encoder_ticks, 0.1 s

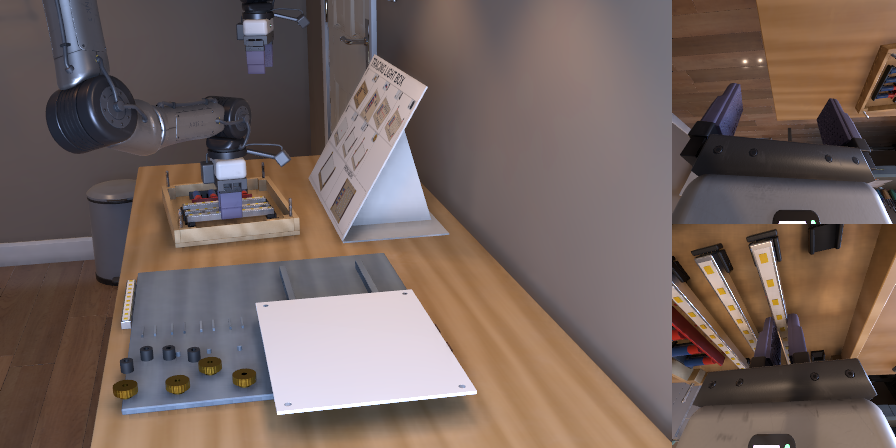R joints 9 23 -69 102 17 -84 48, 239 -62 33, 0 0 -100, 34 -94 0, 13. L joints 71 91 -121 135 51 -57 56, 223 406 230, 0 0 -100, 0 -100 0, 94. Torso joints 640. Base. Camera 595 -1625 521, -10 95 -31, 100 9 -3
2155,2312,1267,3211,2244,1091,2589,13,2859,3080,674,3581,2624,1395,2689,94,640,0,0,2048

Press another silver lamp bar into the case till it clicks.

2154,2311,1267,3209,2243,1093,2588,0,2859,3080,674,3581,2624,1396,2688,94,641,0,0,2048
